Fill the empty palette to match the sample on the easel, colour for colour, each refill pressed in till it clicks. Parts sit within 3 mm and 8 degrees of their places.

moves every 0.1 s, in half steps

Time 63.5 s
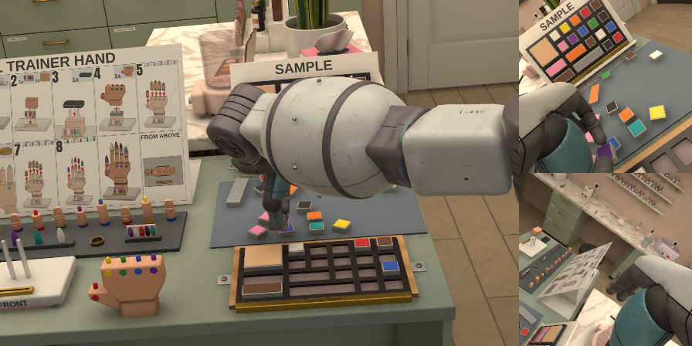C527 R511542602500600500400500499119t521486652i530630654m506630655e580553686 L495657511499600499491499400008t524463634i526424636m509445583e568585414

L555506419501486498500e571494422
L549508428501486498500e566494433
L542514438501488498500e559496445
L530522456500490500500
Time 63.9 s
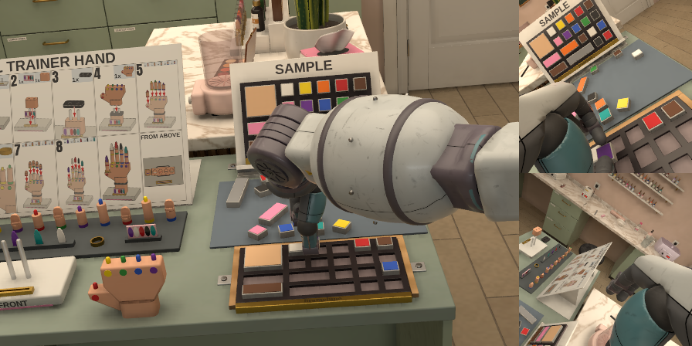C527 R511542602500600500400500499119t521486652i530630654m506630655e580553686 L506659496499600500501500400008t524463634i526424636m509445583e583584399

L516528474500492500500
L507520490499496497500
L502508496
hold
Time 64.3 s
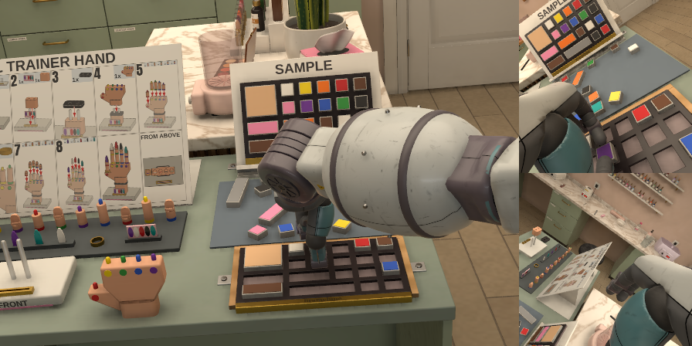C527 R511542602500600500400500499119t521486652i530630654m506630655e580553686 L507663494500600499504499400008t524463634i526424636m509445583e586585396

L500500500500500500500
hold
L502502501500498500500
L502504501500496500500
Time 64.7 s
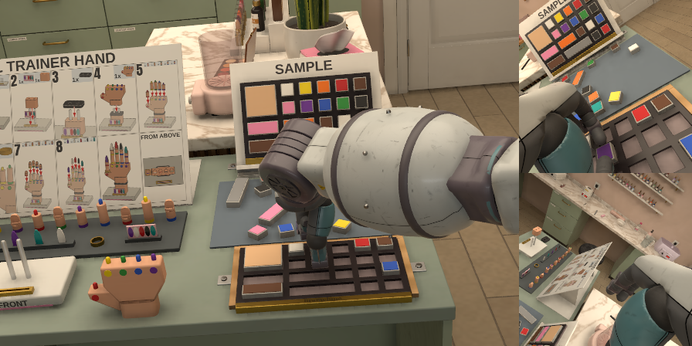C527 R511542602500600500400500499119t521486652i530630654m506630655e580553686 L508663494500600499505499400008t524463634i526424636m509445583e586585396

L500506500
L500508500i500502499
Lt500499500i500501500
Lt500501500i500499500
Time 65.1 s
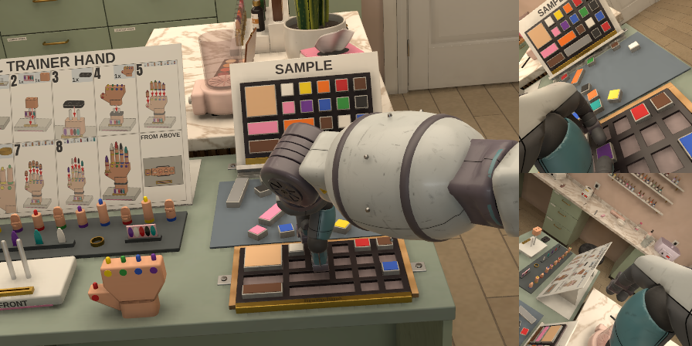C527 R511542602500600500400500499119t521486652i530630654m506630655e580553686 L507664494500600499506499400008t524463634i526424636m509445583e586586396

hold
Lt500502500i500498500
Lt500503500i499495500m500500503
Lt500503500i499494500m500501506
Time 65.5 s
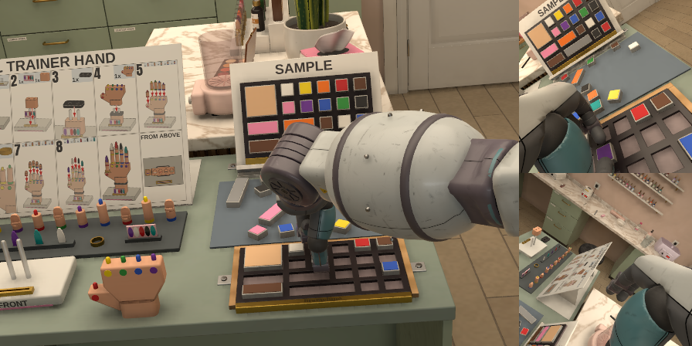C527 R511542602500600500400500499119t521486652i530630654m506630655e580553686 L508664494500600499506499400012t524466633i526421636m509445585e586586396

Lt500501500m500500507
L500498500m500500506
L499492502506500501500m500500504
L499484506513500501500
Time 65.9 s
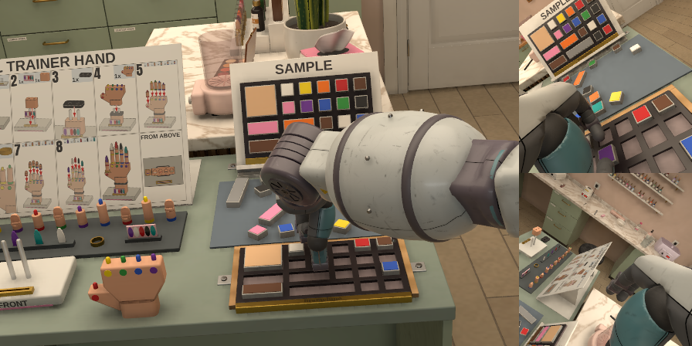C527 R511542602500600500400500499119t521486652i530630654m506630655e580553686 L507663495500600503506503400014t524466634i526417636m509446592e587586396

L500488515517500501500
L500498526520500500500
L500522520513500499500
L499536508m500500501e500518504
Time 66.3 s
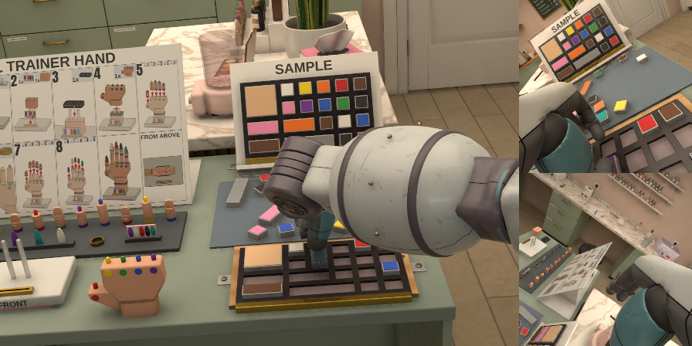C527 R511542602500600500400500499119t521486652i530630654m506630655e580553686 L507664499500599513506513401014t524466632i526417636m509446592e588590396

L499528502502500501500e499508502
Lt500500502
hold
hold
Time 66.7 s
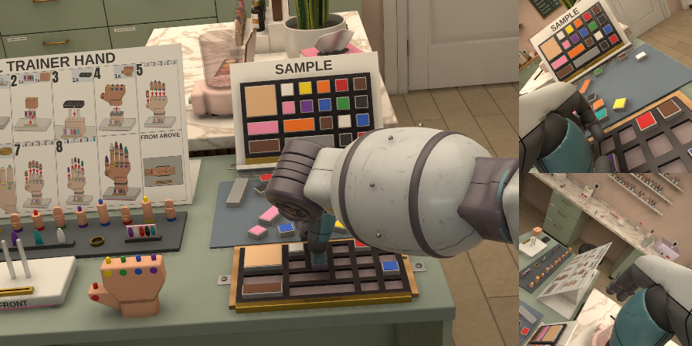C527 R512542602500600500400500499119t521486652i530630654m506630655e580553686 L507664498499599512506513401012t524464630i526417636m509446593e588590396

L500500504503500499500t501502503
L501482507t500502504
L499476513500502500500t501502504
L498476521498506499500t500500501
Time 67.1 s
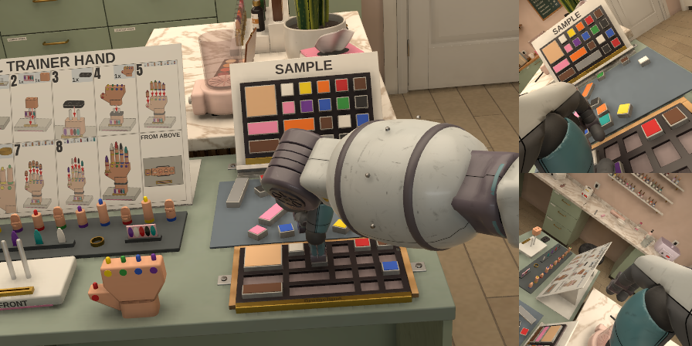C527 R511542602501600500400501499119t521486652i530630654m506630655e580553686 L507661501500599512505512401014t524467635i526417636m509446593e587589396

L498486539496508498500t500499499
L495494557494510499500e456492535
L492498573493510501500e448490545
L490498583493510501500e444494554
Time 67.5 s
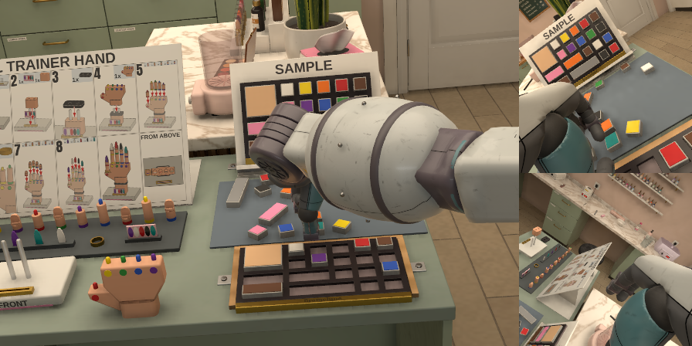C527 R511542602500600500400500499119t521486652i530630654m506630655e580553686 L506659514501600508498508400013t524466633i526417636m509446593e579588403

L493502586493510501500e441498560
L492500584493510501500e442498562
L493502576493510501500e449500561
L494502565493510501500e456498555
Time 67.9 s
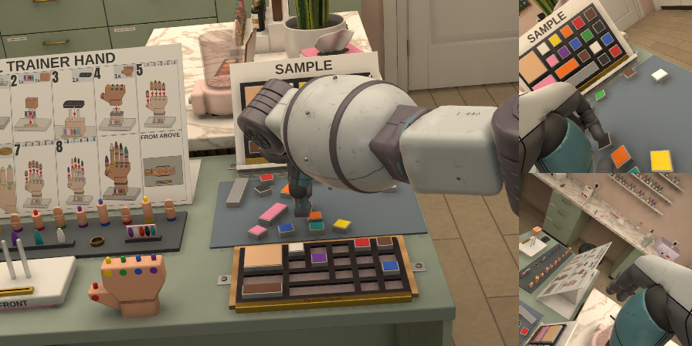C527 R511542602500600500400500499119t521486652i530630654m506630655e580553686 L504660531501600503490503401013t524466633i526417636m509446593e567587416

L495504546495508502500e469498541
L499510528495506502500
L499504513
hold
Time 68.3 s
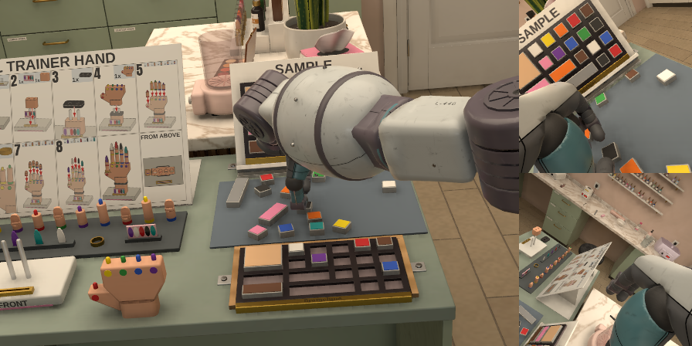C527 R511542602500600500400500499119t521486652i530630654m506630655e580553686 L503661536500600499486499401013t524466633i526417636m509446593e562587423

hold
hold
L501512507501502498500
L503524514
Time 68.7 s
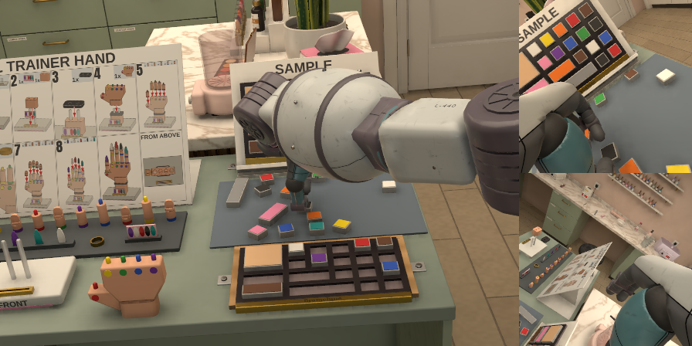C527 R511542602500600500400500499119t521486652i530630654m506630655e580553686 L504662537501600500486500401013t524466633i526417636m509446593e561588423

L502524510
L501514503
L500508500
hold
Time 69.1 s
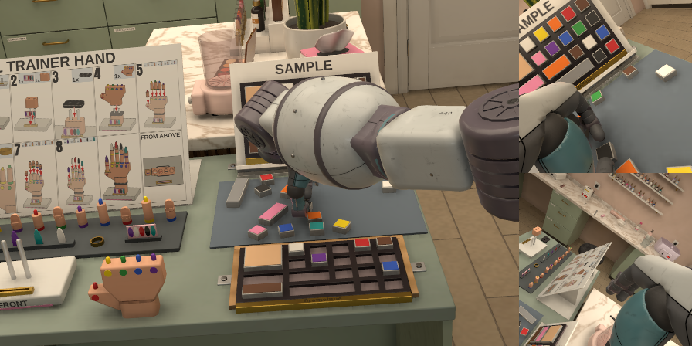C527 R511542602500600500400500499119t521486652i530630654m506630655e580553686 L504665538501600500486500401013t524465633i526417636m509446593e561590425

hold
Lt500499500i500503499
Lt500496500i501506500
hold
Li501505500
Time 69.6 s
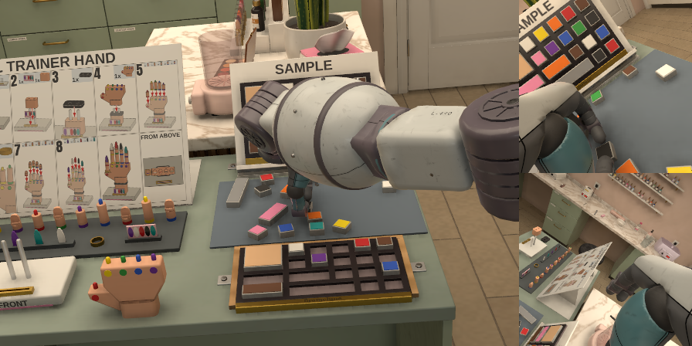C527 R511542602500600500400500499119t521486652i530630654m506630655e580553686 L504666538501600500485500401008t524463633i526422636m509446593e561590425

Lt500498500i501505500
Lt500502499i500502499m500500499
L500498500t500500499i500503498m500500497
L501492498i500502498m500501496
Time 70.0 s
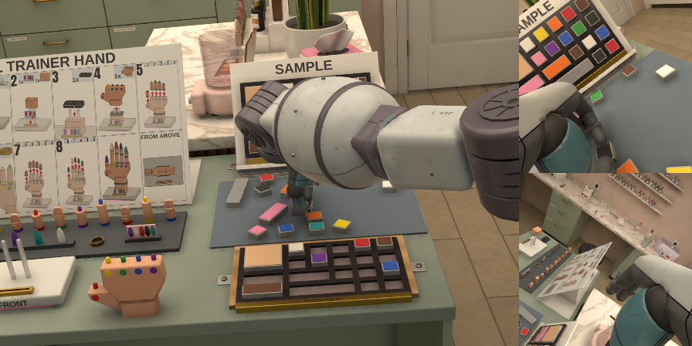C527 R511542602500600500400500499119t521486652i530630654m506630655e580553686 L504665538501600500485500401008t524464633i527425635m509446592e561590425

L501484498t500496499i500503499m500500496
L506472492t501496499m500500496e504480486
L512464481500496500500m500500496
L523468462500494500500m500500496
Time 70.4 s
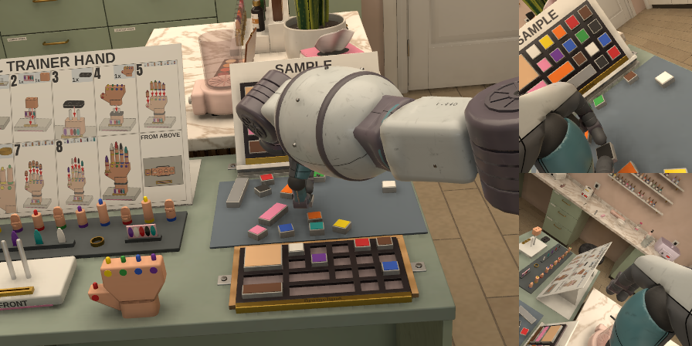C527 R511543602500600500400500499119t521486652i530630654m506630655e580553686 L505660536500600500487500401008t524464633i526424636m509446587e562586422

L537482446500494500500
L546492430500492500500m500499498e555486430
L551496422501492498500e563486425
L555498419501492498500e570488426
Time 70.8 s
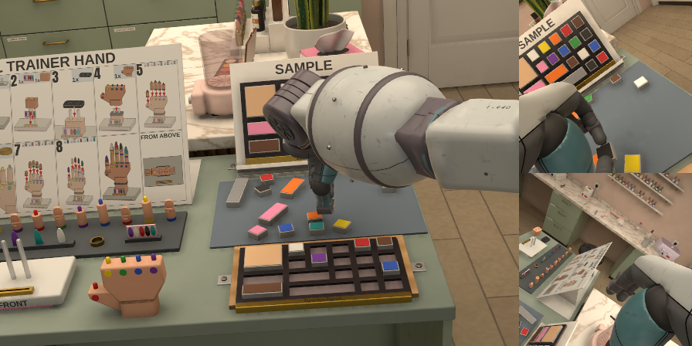C527 R511542602500600500400500499119t521486652i530630654m506630655e580553686 L514657522500600500492500400008t524464633i526425636m509445584e573583407

L555502419501492498500e572490429
L552502420500492500500
L551506422500492500500
L548508429501492498500
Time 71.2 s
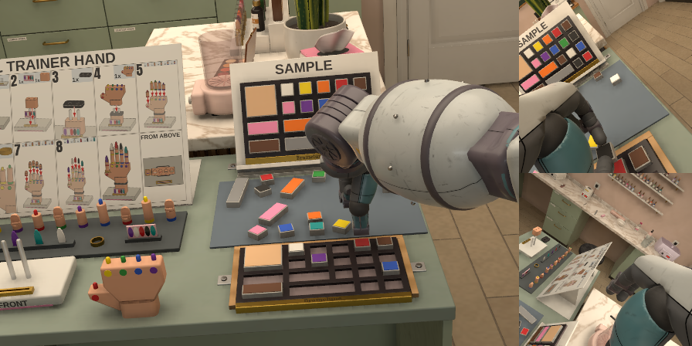C527 R511543602500600500400500499119t521486652i530630654m506630655e580553686 L526658504499600500499500400008t524464633i526425636m509445584e590582392

L542512440499492497500
L528522456498494499500
L517528475498496499500e524498484
L507520490
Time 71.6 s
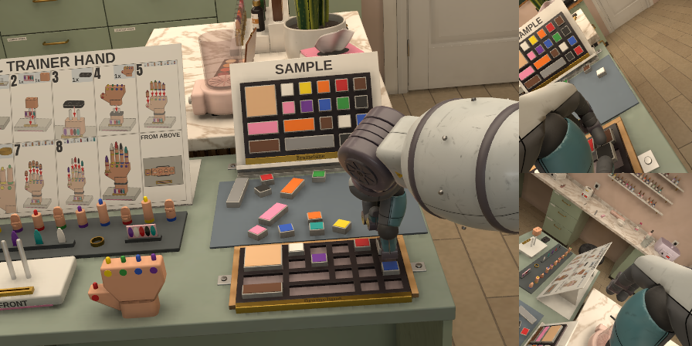C527 R511542602500600500400500499119t521486652i530630654m506630655e580553686 L533662494499600500503500400008t524464633i526425636m509445584e601581385

L499506497501498498500
L500502500
L501500498500500500500
hold
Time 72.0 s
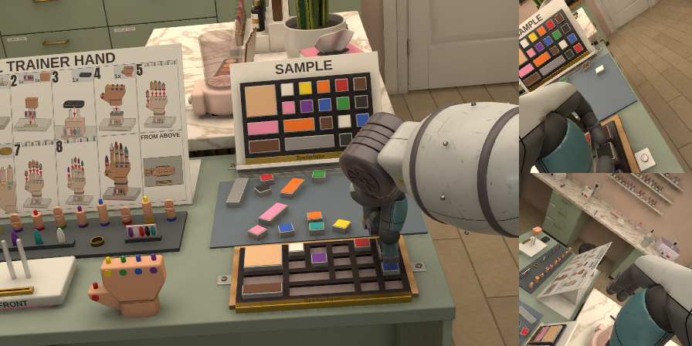C527 R511542602500600500400500499119t521486652i530630654m506630655e580553686 L533663494500600500504500400008t524464633i526425636m509445584e601581385

L500500500
L499502502499502497500
L500502500500504496500
L500504500501502494500
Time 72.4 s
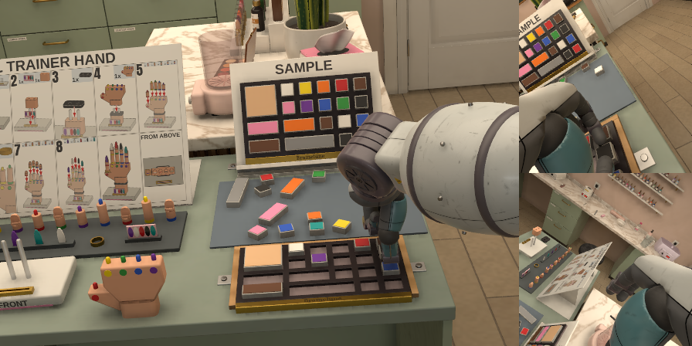C527 R511542602500600500400500499119t521486652i530630654m506630655e580553686 L533663494502600500503500400008t524464633i526425636m509445584e600582386

L501506498
L500506500t500498499i500501499
Lt500501500i500501500
Li500499500
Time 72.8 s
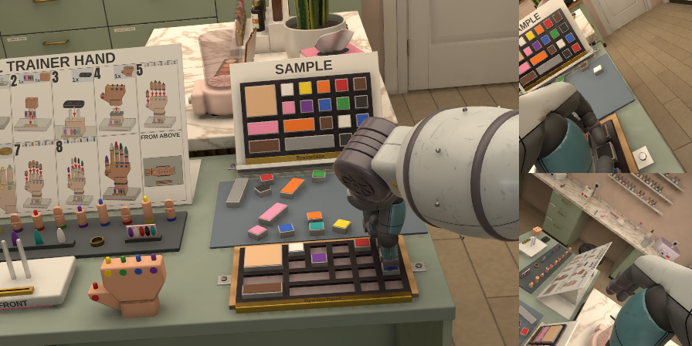C527 R511542602500600500400500499119t521486652i530630654m506630655e580553686 L534664494503600500503500400008t524464633i526424635m509445584e600582386

L500500500
Lt500502500i500498500
Lt500503500i499497500m500500501
Lt500504500i499495500
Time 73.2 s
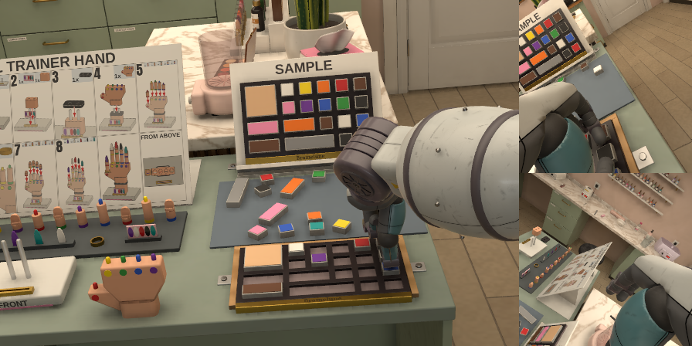C527 R511542602500600500400500499119t521486652i530630654m506630655e580553686 L534664494503600500503500400011t524466633i526423635m509445584e600582386

Lt500502500i499495500
Lt500499500
Lt500499500i500497500
L500496500502500501500
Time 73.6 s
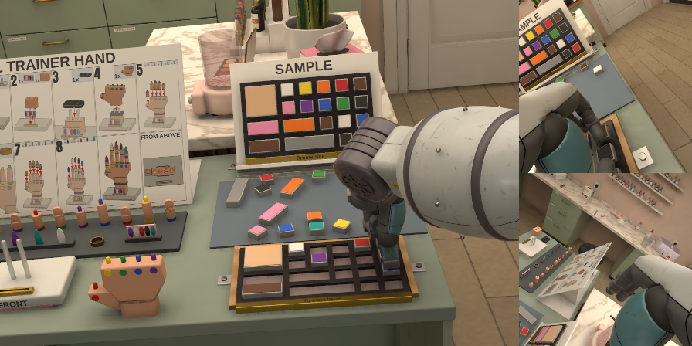C527 R511542602500600500400500499119t521486652i530630654m506630655e580553686 L534664494503600500503500400014t524466633i526418635m509445584e600582386

L501488503508500501500i500499500
L502486512514500502500m500500503
L500492524520500504500m500500505
L500510524517500505500t500499500i500501500m500500506
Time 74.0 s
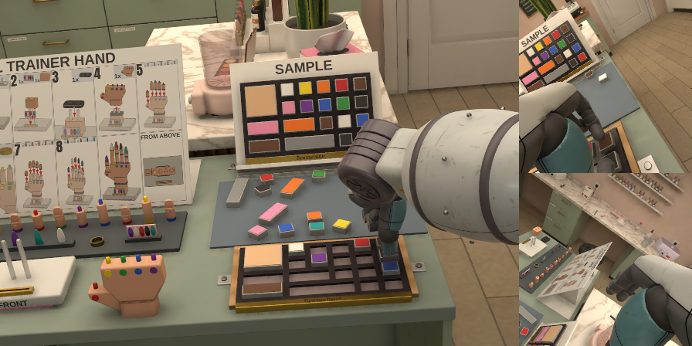C527 R511542602500600500400500499119t521486652i530630654m506630655e580553686 L534662497501600510503509400015t524467633i526417635m509445587e602584385

L501530513509500504500m500500505
L500532504
Lm500500502e497504503
L501522503
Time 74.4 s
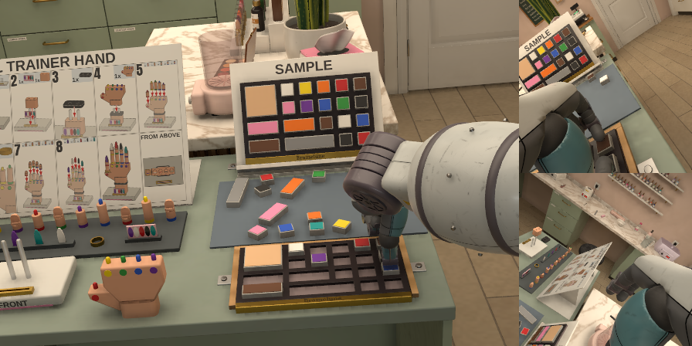C527 R512542601500600500400500499119t521486652i530630654m506630655e580553686 L534664498499599513503513401012t524465631i526418635m509446592e603585385

Lt500501504
hold
L500510504t500502505
L500490504t500502504
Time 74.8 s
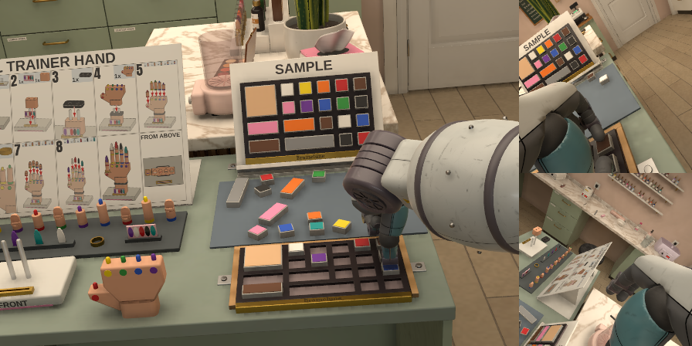C527 R511542602500600500400500499119t521486652i530630654m506630655e580553686 L534664498499599512503512401012t524465632i526418635m509446593e602585385

L500478509t501502504
L502478516500502500500
L506484531498502499500t500500499
L510490552496502500500t500499498e463494521
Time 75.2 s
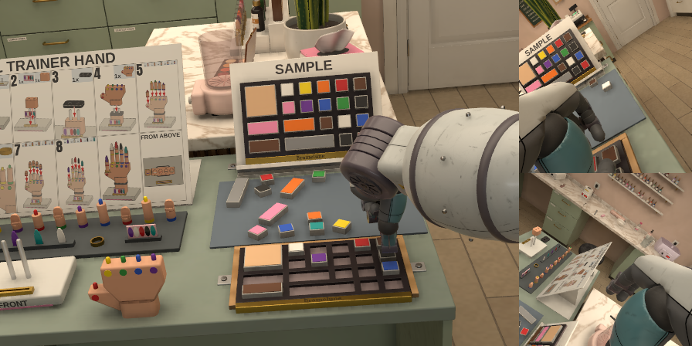C527 R511542602500600500400500499119t521486652i530630654m506630655e580553686 L534660502500599512502512401014t525467635i526418635m509446593e600584386

L513494571494504499500e447496531
L515498585494504499500e439500541
L515500591496504500500e435502548
L516498594496504500500
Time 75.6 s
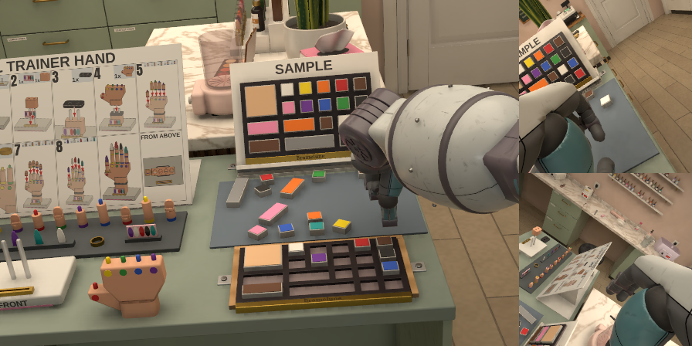C527 R511542602501600500400501499119t521486652i530630654m506630655e580553686 L537659520501600508499508400013t524466633i526418635m509446593e588584394

L516500592495504502500
L517502590493504501500
L515502585e438502562
L514502578496502500500e443496560
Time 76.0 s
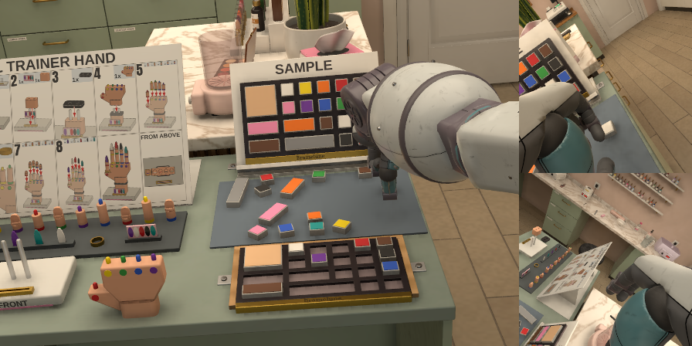C527 R511542602500600500400500499119t521486652i530630654m506630655e580553686 L541660539500600503496503400013t524466633i526418635m509446593e573585408

L510504561496504500500
L507506540497504503500
L505508519497502501500
L504502506500500500500
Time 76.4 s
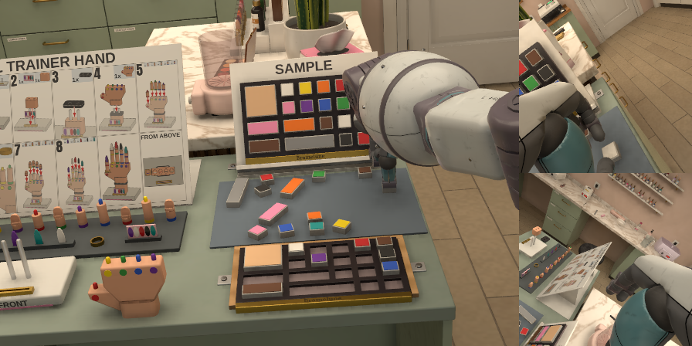C527 R511543602501600500400501499119t521486652i530630654m506630655e580553686 L542661549500600499494499400013t524466633i526418635m509446593e566585416

hold
L500500500
hold
hold
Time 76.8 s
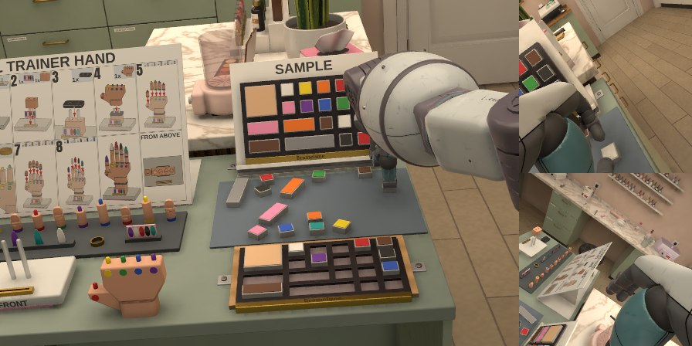C527 R511542602500600500400500499119t521486652i530630654m506630655e580553686 L542661549500600500494500400013t524466633i526418635m509446593e566586416

L501512507
L502522512
L500522509
L501516503
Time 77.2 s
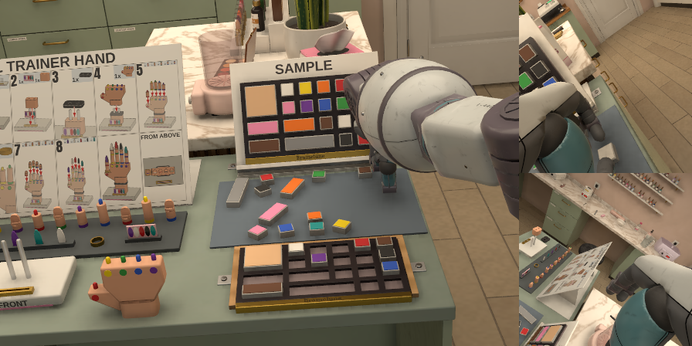C527 R511542602500600500400500499119t521486652i530630654m506630655e580553686 L542665551500600500494500400013t524466633i526418635m509446593e565588418

hold
hold
hold
Lt499497500i500503500
Lt500496500i501505500
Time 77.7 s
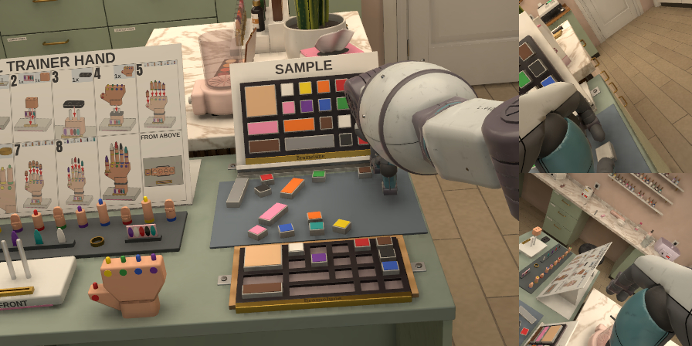C527 R511542602500600500400500499119t521486652i530630654m506630655e580553686 L543665551500600500494500400013t524465633i526418635m509446593e566588418

Lt500496500
Lt500497500i500505500
Li500505500
Lt500502499i500501499
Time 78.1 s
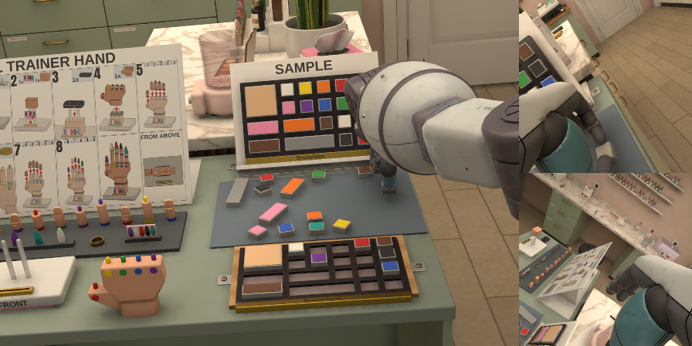C527 R511542602500600500400500499119t521486652i530630654m506630655e580553686 L543665551500600500494500400007t524462634i526423636m509446593e565588418

Lt500500498i500502498m500500498
Lm500501496
L500496500t500497499i500502500
L500488500m500500496
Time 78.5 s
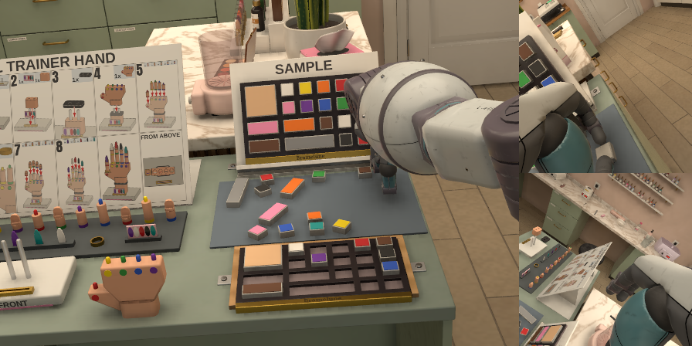C527 R511543602500600500400500499119t521486652i530630654m506630655e580553686 L543665551500600500494500400008t524463633i526424635m509446589e565588418

L498478495500498500500m500500496
L496468485i501503499m500500496e504476486
L490466467500498500500t501497499m500500497
L485476445500498500500i501504498m500499497
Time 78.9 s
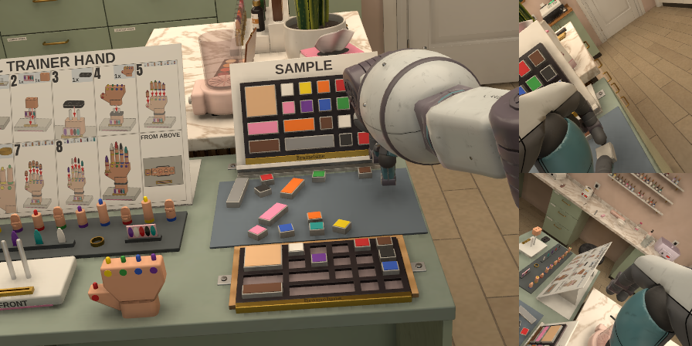C527 R511543602500600500400500499119t521486652i530630654m506630655e580553686 L541659547500600500496500400007t524463633i527424636m509446585e567584414

L479486423500496500500
L475494406e554486441
L471498400499496497500e556486442
L471500402e556490446
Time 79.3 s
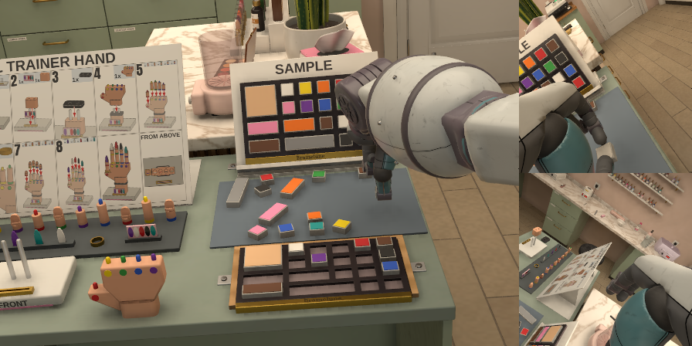C527 R511542602500600500400500499119t521486652i530630654m506630655e580553686 L536657528500600500498500400008t524463633i527424635m509445583e578581402

L473502403500496500500e557492450
L471500402
L471504400498496499500
L471504400498496499500
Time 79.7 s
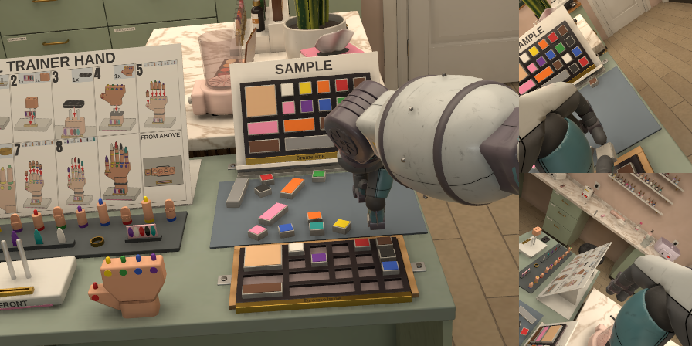C527 R511542602500600500400500499119t521486652i530630654m506630655e580553686 L530657506500600500501500400008t524463633i527424635m509445583e591581391

L474506406498496499500e543492471
L477510418e537492475
L482516437498496499500e527498483
L488528458e517506490
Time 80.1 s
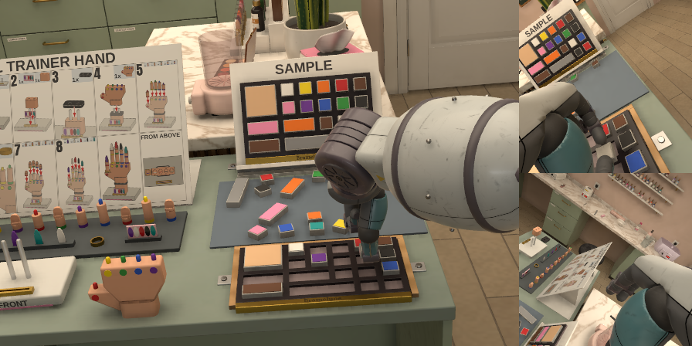C527 R511542602500600500400500499119t521486652i530630654m506630655e580553686 L525659488500600500503500400008t524463633i527424635m509445583e600580386

L493526477e505506498
hold
hold
hold
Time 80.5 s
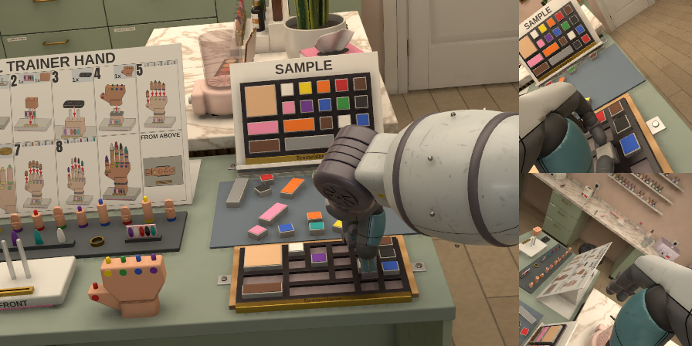C527 R511542602500600500400500499119t521486652i530630654m506630655e580553686 L524663485500600500504500400008t524463633i527424635m509445583e600581385

hold
L500502500
L501504498500502500500
L503506499
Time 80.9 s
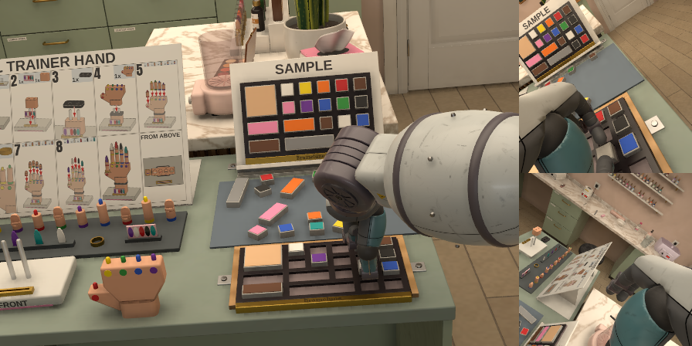C527 R511542602500600500400500499119t521486652i530630654m506630655e580553686 L525663485500600499503499400008t524463633i527424635m509445583e600581386

L502508501t500498500i500503499
Lt500499500i500501500
L500502500t500501500i500499500
hold
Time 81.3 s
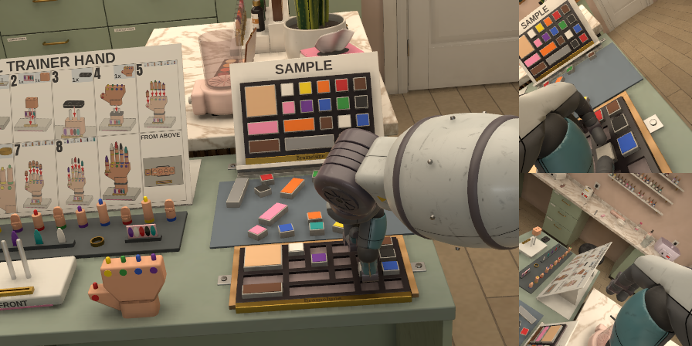C527 R511542602500600500400500499119t521486652i530630654m506630655e580553686 L525664485500600499503499400009t524464633i527424635m509445583e600581386

Lt500501500i500498500
Lt500503500i499495500m500500503
Li499495500m500501506
Lt500501500m500500507
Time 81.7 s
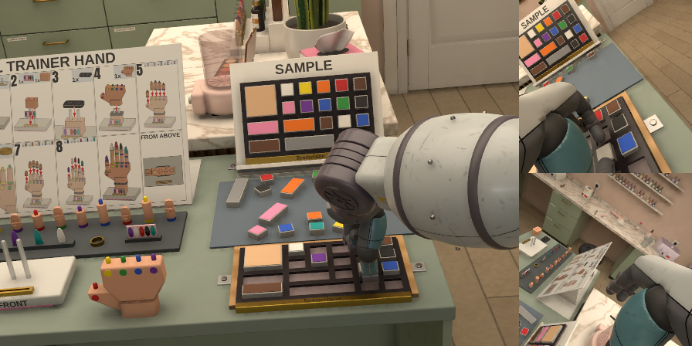C527 R511542602500600500400500499119t521486652i530630654m506630655e580553686 L525664485500600499503499400013t524466633i526419635m509446587e600581386

Lm500500506
L499492502506500501500m500500504
L499484506513500501500m500500503
L499488517518500499500
